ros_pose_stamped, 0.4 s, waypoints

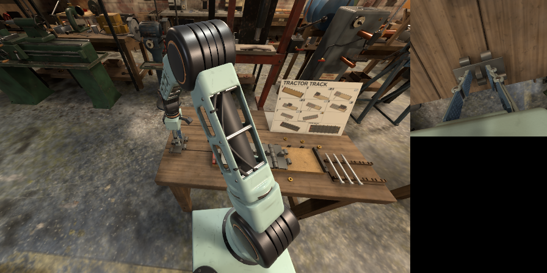R 484 240 43, -1 0 -100, -99 14 1, 40. Base. Camera -3 129 641, 64 -5 -77, -8 -100 0
pose: {position: {x: 0.4839, y: 0.2398, z: 0.0431}, orientation: {x: 0.654, y: -0.756, z: -0.002, w: 0.004}}
gripper: {position: 0.0398}
base: {forward: 0.0000, left: 0.0000, turn_left: 0.000}

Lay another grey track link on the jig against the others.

pose: {position: {x: 0.4835, y: 0.2401, z: 0.0406}, orientation: {x: 0.654, y: -0.756, z: -0.001, w: 0.003}}
gripper: {position: 0.0000}
base: {forward: 0.0002, left: 0.0005, turn_left: 0.000}
